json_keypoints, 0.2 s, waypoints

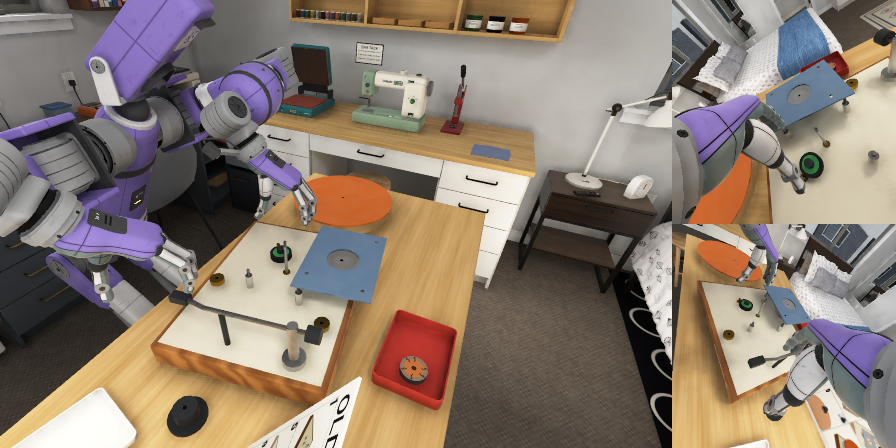R 403 -369 1068, -3 2 -100, 77 64 -1, 86, tips 15 -2 124, 21 98 126, 4 100 125, -12 98 122. L 491 -86 1023, -2 -2 -100, -99 -13 2, 87, tips 15 4 124, 21 -95 125, 4 -100 125, -12 -100 122. Base. Camera 741 -649 1423, -19 80 -56, 97 25 3
{"right": {"points": [406.9, -371.0, 1187.8, 362.8, -403.1, 1068.5, 444.0, -334.9, 1067.2], "thumb": [15.0, -2.2, 124.3], "index": [20.6, 98.1, 126.0], "middle": [4.2, 99.6, 124.9], "ring": [-12.1, 98.3, 121.7]}, "left": {"points": [492.6, -83.0, 1143.3, 437.6, -92.9, 1024.5, 543.5, -78.7, 1022.3], "thumb": [15.4, 4.3, 124.2], "index": [20.7, -95.4, 125.4], "middle": [3.6, -99.6, 125.2], "ring": [-12.2, -100.0, 121.9]}, "base": [0.0, 0.0, 0.000]}

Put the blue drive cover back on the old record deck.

{"right": {"points": [441.6, -363.5, 1184.8, 391.3, -373.4, 1068.3, 466.8, -334.4, 1063.5], "thumb": [15.0, 10.1, 124.3], "index": [20.6, 87.9, 125.3], "middle": [4.2, 86.7, 125.0], "ring": [-12.1, 87.1, 121.7]}, "left": {"points": [513.7, -68.0, 1146.5, 463.7, -91.6, 1030.9, 549.6, -67.2, 1023.6], "thumb": [15.4, -2.8, 123.9], "index": [20.7, -83.5, 125.3], "middle": [3.6, -87.6, 125.2], "ring": [-12.2, -89.2, 121.9]}, "base": [-0.1, 0.0, 0.000]}
